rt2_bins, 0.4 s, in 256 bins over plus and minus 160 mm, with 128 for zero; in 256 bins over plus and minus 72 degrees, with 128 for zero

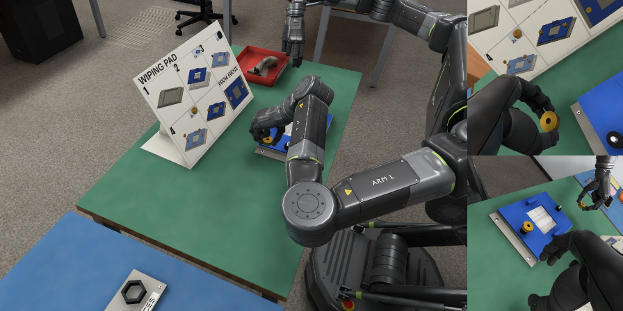R 515 -265 143, 0 0 -100, -34 94 0, 50, tips 15 14 124, 24 79 125, 7 79 125, -10 41 66, -22 39 59. L 476 120 91, 0 -1 -100, -100 0 0, 21, tips 15 -26 125, 24 -63 125, 6 -61 126, -10 -43 56, -22 -42 51. Base. Camera 280 790 720, 29 -64 -71, -91 -41 0

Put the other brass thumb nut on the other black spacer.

0 126 125 128 129 128 128 121 128 128 128 128 128 128 128 128 128 128 128 128 128 128 128 126 125 129 129 128 128 239 128 128 128 128 128 128 128 128 128 128 128 128 128 128 128 102 88 129
